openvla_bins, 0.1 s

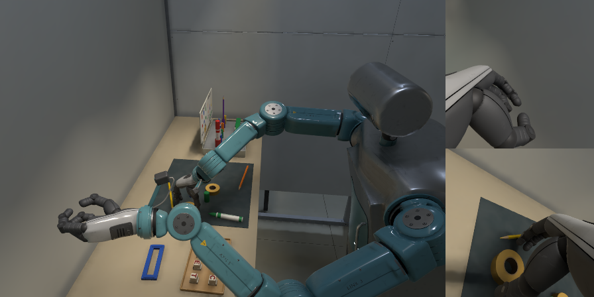R -124 192 1149, 1 86 50, -79 -30 53, 72, tips 15 3 125, 21 90 126, 4 90 125. L -295 114 645, -84 -32 43, 54 -44 72, 7, tips 18 -31 106, 18 -63 108, 6 -44 74. Base. Camera 776, -1 -87 -50

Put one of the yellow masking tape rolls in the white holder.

128 132 130 128 128 128 191 128 128 128 128 128 128 128 128 128 128 128 128 128 128 128 19 128 128 128 128 128 128 128 128 128 128 128 128
